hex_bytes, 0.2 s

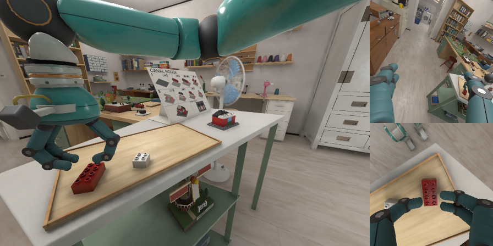R -196 155 203, -1 100 0, -98 0 -21, 30, tips 0 -24 129, 12 23 130, -12 23 131. L -332 -176 -351, -66 37 65, 54 -37 76, 126, tips 0 75 145, 12 -74 147, -12 -74 147. Base. Head -45 19. Camera 204, 0 32 95, 100 0 0

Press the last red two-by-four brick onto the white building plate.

7FD7EF8848068027DFC2C800800800800800800800800800800800800800800800000800800800800800800800800800800800800800800
